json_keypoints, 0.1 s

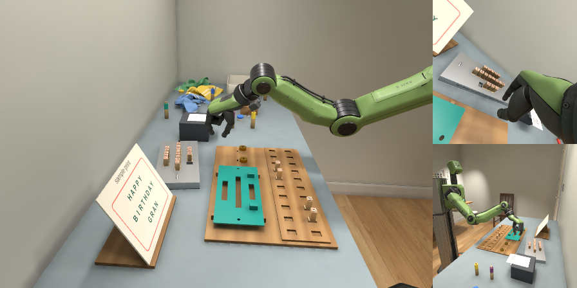R 623 -517 114, -5 -24 -97, 80 -59 11, 11, tips 14 28 125, 15 66 126, 6 43 72, -10 40 66. Base. Camera 971 283 482, -36 -83 -42, -92 38 3
{"arm": {"points": [628.9, -487.9, 230.0, 610.7, -507.5, 112.0, 635.5, -525.9, 115.3], "thumb": [14.5, 28.1, 124.5], "index": [15.4, 65.5, 125.9], "middle": [6.3, 42.7, 72.4], "ring": [-10.2, 40.2, 65.9]}, "base": [0.0, 0.0, 0.000]}

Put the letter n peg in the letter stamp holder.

{"arm": {"points": [584.4, -481.7, 230.2, 561.8, -495.6, 112.2, 583.7, -517.5, 114.6], "thumb": [14.6, 28.7, 124.6], "index": [14.6, 65.8, 125.7], "middle": [6.3, 43.7, 74.4], "ring": [-10.2, 39.8, 65.6]}, "base": [0.1, 0.0, 0.000]}
